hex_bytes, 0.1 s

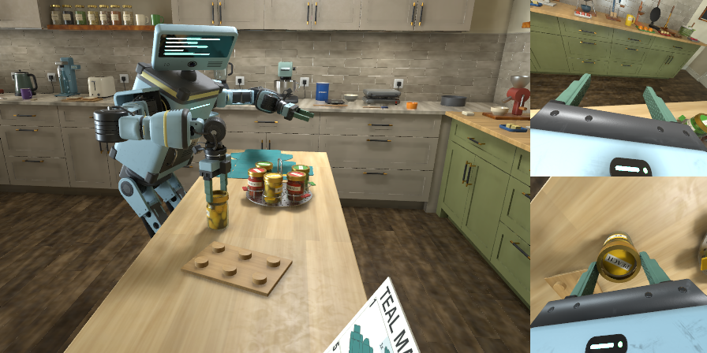R -149 439 1113, 0 100 0, 44 0 90, 72. L 211 303 1770, 91 27 -31, -33 1 -95, 94. Base. Camera 553, 0 32 95, 100 -1 0

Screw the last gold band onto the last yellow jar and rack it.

80080080080080080079380080080080080080025D800800800
